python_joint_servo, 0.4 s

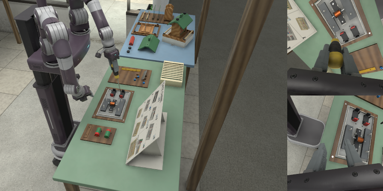R joints 48 10 72 92 42 43 -28, 241 -237 147, 5 62 -78, 86 37 35, 42. L joints -45 -2 66 70 -10 37 100, 370 -84 263, 20 -5 -98, -72 67 -18, 29. Torso joints 871. Base. Camera 701 -1195 1074, -10 74 -66, 98 17 5
right.servo_j([0.832, 0.174, 1.261, 1.606, 0.740, 0.747, -0.494])
right.gripper.move(0.042)
left.servo_j([-0.779, -0.038, 1.143, 1.223, -0.178, 0.645, 1.744])
left.gripper.move(0.029)
torso.move(0.871)
base.move(0.000, 0.000, 0.000)

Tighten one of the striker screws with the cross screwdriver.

left.servo_j([-0.783, 0.191, 1.055, 1.062, -0.056, 0.785, 2.031])
left.gripper.move(0.023)
